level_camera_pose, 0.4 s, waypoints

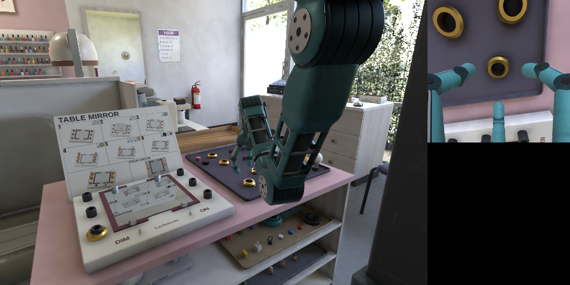R 121 355 806, 1 100 0, -14 0 -99, 75, tips 0 -46 153, 39 23 152, -40 23 152. Base. Camera 427, -1 30 95, 100 2 0
R530589452501600500486500401075t500500500i500500500m500500500 B500500500

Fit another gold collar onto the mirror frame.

R530600452501600500486500401059t500508490i492496490m507496491
